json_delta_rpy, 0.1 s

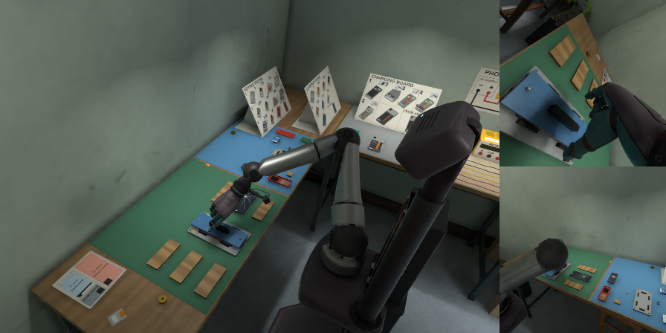R 519 46 86, 41 0 -91, 2 100 1, 70, tips 15 -12 123, 15 105 124, 6 43 78, -10 40 66, -21 39 59. Base. Camera 46 741 1012, 36 -70 -62, -87 -49 5

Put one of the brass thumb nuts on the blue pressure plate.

{"arm": {"grip": 0.74}}
